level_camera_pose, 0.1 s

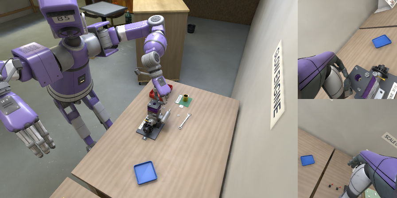R -311 410 299, 0 100 0, 79 0 -61, 96, tips 15 -12 123, 21 106 124, 4 106 125, -13 107 122. L 53 637 666, -2 100 0, -60 -1 80, 0, tips 17 -36 105, 19 -56 108, 7 -44 63, -10 -42 56. Base. Camera 796, 0 68 74, 100 1 0
R422603325500600500579500439096t500500500i500500500m500500500r500500500 L513659417498600500440499580000t500500500i500500500m500500500r500500500 B500500500

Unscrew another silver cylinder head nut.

L513659416499600500410499544000t501492496i501508495r500499499
